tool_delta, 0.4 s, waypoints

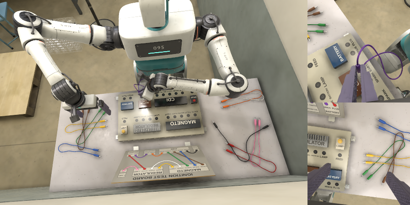R -349 757 249, 0 100 0, -100 0 -6, 128. L -148 882 407, -48 86 20, 34 -3 94, 9. Base. Camera 1017, -8 93 36, 100 9 0

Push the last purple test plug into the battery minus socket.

R500500500 L552485551502524503492 B500500500
